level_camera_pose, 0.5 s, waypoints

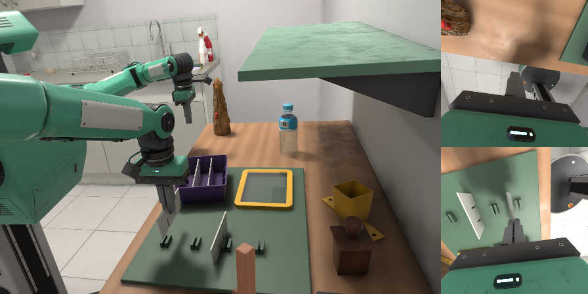R -157 410 611, 1 100 0, -98 1 22, 2. L -157 388 1144, 1 100 -1, -20 -1 -98, 0. Base. Camera 514, -4 41 91, 100 10 0
R461602403501600500402501522002 L461597536501600499480499402000 B500500500

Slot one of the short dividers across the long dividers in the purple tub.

R466596419500600499422500562000
